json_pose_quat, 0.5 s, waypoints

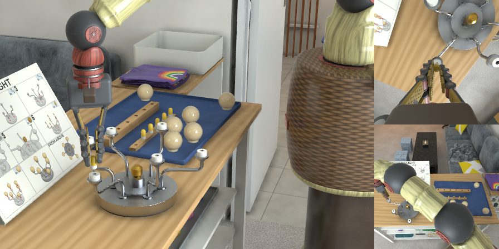R 682 423 1040, 0 0 -100, -97 -23 0, 12. Base. Camera 436 1673 1602, 3 -93 -36, -100 -3 0
{"arm": {"position": [0.682, 0.423, 1.040], "rotation": [0.000, -0.785, 0.619, 0.002], "gripper": 0.012}, "base": [0.000, 0.000, 0.000]}

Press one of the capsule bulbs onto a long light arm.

{"arm": {"position": [0.682, 0.423, 1.038], "gripper": 0.000}, "base": [0.001, 0.000, 0.000]}
